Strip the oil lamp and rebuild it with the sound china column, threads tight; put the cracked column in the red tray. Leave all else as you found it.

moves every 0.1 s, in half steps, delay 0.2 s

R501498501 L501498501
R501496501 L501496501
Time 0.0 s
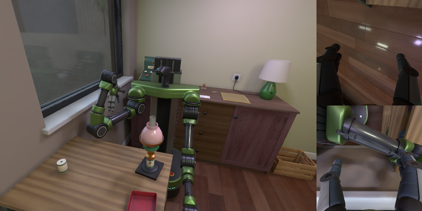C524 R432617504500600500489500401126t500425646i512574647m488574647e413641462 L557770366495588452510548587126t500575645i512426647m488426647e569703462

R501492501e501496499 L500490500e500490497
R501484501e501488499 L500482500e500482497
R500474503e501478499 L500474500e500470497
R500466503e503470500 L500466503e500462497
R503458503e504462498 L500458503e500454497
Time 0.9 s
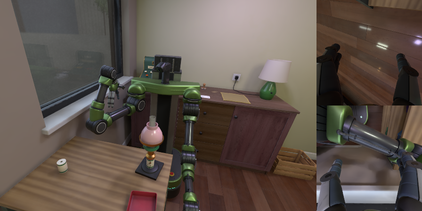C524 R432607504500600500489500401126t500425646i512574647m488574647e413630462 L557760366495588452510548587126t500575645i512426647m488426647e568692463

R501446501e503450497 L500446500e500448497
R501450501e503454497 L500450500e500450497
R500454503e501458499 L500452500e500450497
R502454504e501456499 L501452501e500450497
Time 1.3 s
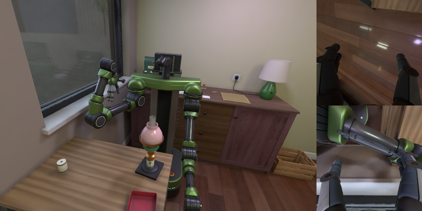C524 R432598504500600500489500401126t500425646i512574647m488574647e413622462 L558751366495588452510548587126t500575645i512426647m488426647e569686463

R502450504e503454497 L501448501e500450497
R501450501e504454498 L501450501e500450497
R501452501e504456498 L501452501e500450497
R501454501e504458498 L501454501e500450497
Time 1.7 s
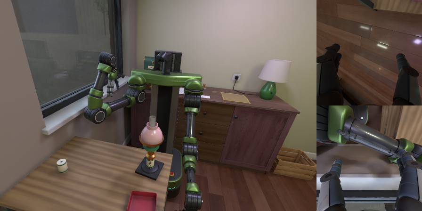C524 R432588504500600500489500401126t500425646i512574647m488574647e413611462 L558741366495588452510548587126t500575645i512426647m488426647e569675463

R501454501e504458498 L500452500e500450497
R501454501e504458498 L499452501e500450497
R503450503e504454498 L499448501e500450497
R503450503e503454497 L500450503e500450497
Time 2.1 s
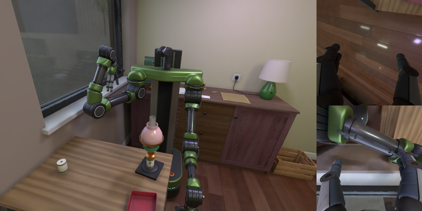C524 R432580504500600500489500401126t500425646i512574647m488574647e413605462 L558734366495588452510548587126t500575645i512426647m488426647e569668463

R503450503e503454497 L501450501e500450497
R501452501e503456497 L501452501e500450497
R500454503e501458499 L501452501e500450497
R500454503e503458500 L501454501e500450497
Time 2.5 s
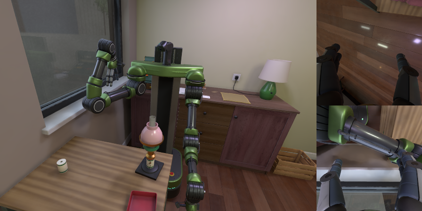C524 R432572504500600500489500401126t500425646i512574647m488574647e413596462 L557725366495588452510548587126t500575645i512426647m488426647e568660463

R502454504e504458498 L501454501e500450497
R503450503e504456498 L501452501e500450497
R501452501e504456498 L501450501e500450497
R501452501e504456498 L501450501e500450497
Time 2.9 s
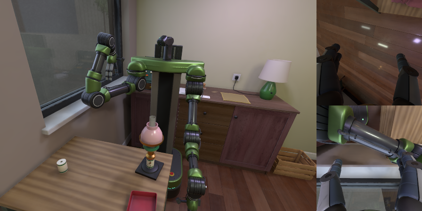C524 R432563504500600500489500401126t500425646i512574647m488574647e413587462 L557716366495588452510548587126t500575645i512426647m488426647e569651463

R501454501e504458498 L501454501e500450497
R503454503e504458498 L500454503e500450497
R503450503e504454498 L500450503e500448497
R503448503e504454498 L501448501e500446497
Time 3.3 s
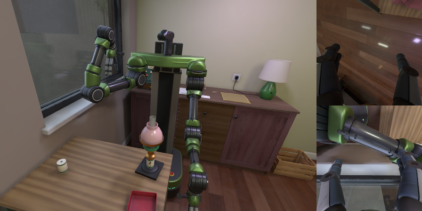C524 R432555504500600500489500401126t500425646i512574647m488574647e413579462 L558708366495588452510548587126t500575645i512426647m488426647e569643463

R500450503e504454498 L501448501e498446496
R500450503e504456498 L501450501e498446496
R501450501e504454498 L500450500e498446496
R503450503e504454498 L500448500e500448497
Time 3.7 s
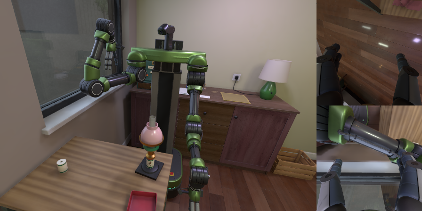C524 R432545504500600500489500401126t500425646i512574647m488574647e413568462 L558698366495588452510548587126t500575645i512426647m488426647e569631463

R503454503e504458498 L501452501e500450497
R503460503e504464498 L500458503e500450497
R501468501e504472498 L500468503e498450496
R501476501 L501476501e500462494
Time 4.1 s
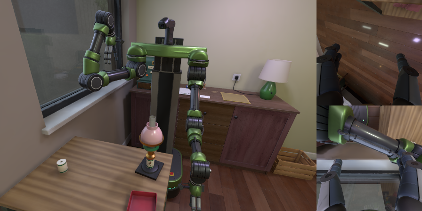C524 R432536504500600500489500401126t500425646i512574647m488574647e413559462 L557689366495588452510548587126t500575645i512426647m488426647e569622463

R500484503 L501486501e501478496
hold
hold
R503498503
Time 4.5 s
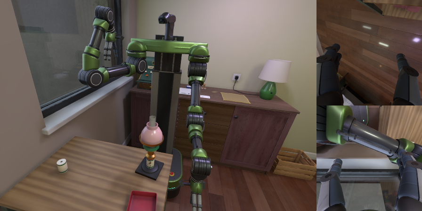C524 R432532504500600500489500401126t500425646i512574647m488574647e413557462 L557685366495588452510548587126t500575645i512426647m488426647e568618462

R503498503
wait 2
R503496503 L501496501
R503492503e504496498 L501490501e500490497
R501484501e504488498 L501482501e500482497
R500474503e504478498 L500474503e500472497
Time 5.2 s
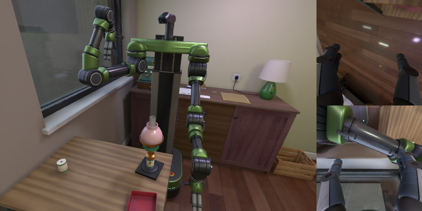C524 R432532504500600500489500401126t500425646i512574647m488574647e413556462 L557685366495588452510548587126t500575645i512426647m488426647e568618462

R502466504e504470498 L502466504e500462497
R502458504e504462498 L500458503e500454497
R503450503e504456498 L501450501e500450497
R501444501e503448497 L501442501e500450497
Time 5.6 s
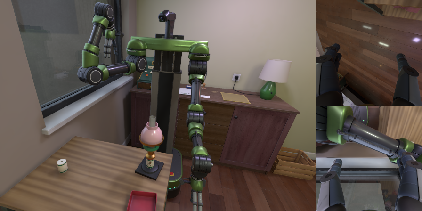C524 R432528504500600500489500401126t500425646i512574647m488574647e413552462 L557681366495588452510548587126t500575645i512426647m488426647e568614463

R501442501e503446497 L501440501e500450497
R503444503e503448497 L501444501e500450497
R503450503e504456498 L501452501e500450497
R503454503e504458498 L501452501e500450497
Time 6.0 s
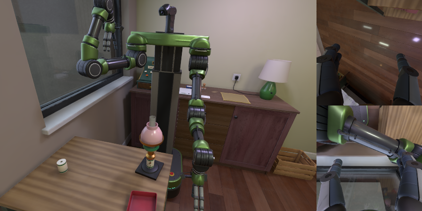C524 R432518504500600500489500401126t500425646i512574647m488574647e413543462 L557671366495588452510548587126t500575645i512426647m488426647e569606463

R503454503e504458498 L501452501e500450497
R502454504e504458498 L500452503e500450497
R502452504e504456498 L500452503e500448497
R500448503e504454498 L500448503e500448497
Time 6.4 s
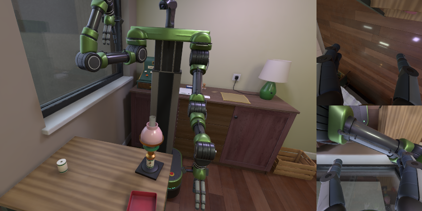C524 R432510504500600500489500401126t500425646i512574647m488574647e413534462 L557663366495588452510548587126t500575645i512426647m488426647e569598463

R501450501e504454498 L501448501e501448496
R503452503e504456498 L501450501e501448496
R503454503e506458497 L503454503e501448496
R503450503e504454498 L503450503e500448497
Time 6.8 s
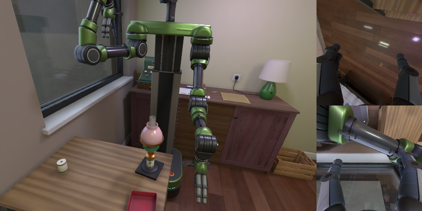C524 R432501504500600500489500401126t500425646i512574647m488574647e412525462 L557654366495588452510548587126t500575645i512426647m488426647e568589463

R503450503e504454498 L501450501e500448497
R502450504e504454498 L501450501e498448496
R502452504e504456498 L500452503e498448496
R501452501e504458498 L500452503e498448496
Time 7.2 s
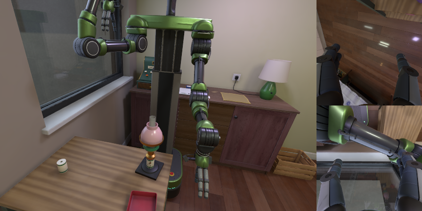C524 R432492504500600500489500401126t500425646i512574647m488574647e413516462 L557645366495588452510548587126t500575645i512426647m488426647e569580463

R501454501e506458497 L500452503e498448496
R503454503e506458497 L501452501e500448494
R503454503e504458498 L501452501e500448494
R503450503e504454498 L503450503e501448496
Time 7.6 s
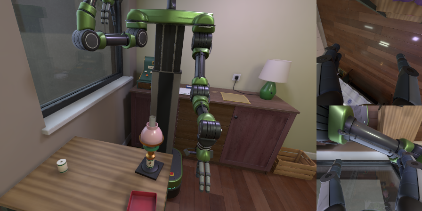C524 R432483504500600500489500401126t500425646i512574647m488574647e413508462 L557636366495588452510548587126t500575645i512426647m488426647e568571463

R502448504e504452498 L503448503e500448497
R502450504e504454498 L503450503e501448496
R502452504e504456498 L501452501e500448494
R503454503e506460497 L500454503e500448494
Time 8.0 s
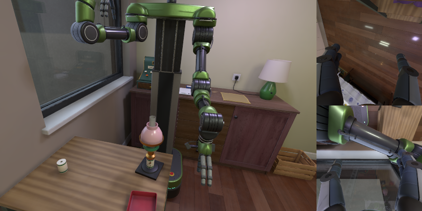C524 R432475504500600500489500401126t500425646i512574647m488574647e413499462 L557628366495588452510548587126t500575645i512426647m488426647e569563463

R503452503e506456497 L500452503e498448496
R503452503e506458497 L500452503e498448496
R503452503e504456498 L501450501e500448494
R502452504e504458498 L503452503e500448494
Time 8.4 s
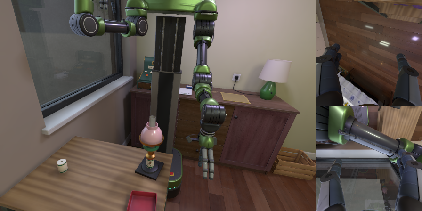C524 R432466504500600500489500401126t500425646i512574647m488574647e413490462 L557619366495588452510548587126t500575645i512426647m488426647e569554463

R502452504e504456498 L503450503e500448494
R502452504e504456498 L503450503e500448494
R503452503e506458497 L501450501e500448494
R503456503e506460497 L500456503e500448494
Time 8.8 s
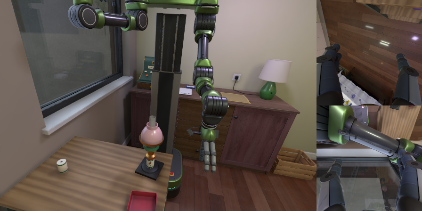C524 R432456504500600500489500401126t500425646i512574647m488574647e412479462 L557609366495588452510548587126t500575645i512426647m488426647e569543463

R503462503e506466497 L500462503e500446494
R503470503e504476498 L500470503e500454494
R503478503 L503478503e500466494
hold
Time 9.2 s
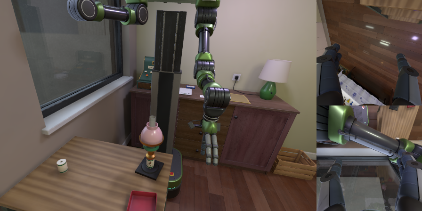C524 R432450504500600500489500401126t500425646i512574647m488574647e412474462 L557603366495588452510548587126t500575645i512426647m488426647e568537463

L503494503
hold
hold
R488506495512498505500t500506500i500494500m500494500 L498500517498496509500t500493500i500507500m500507500
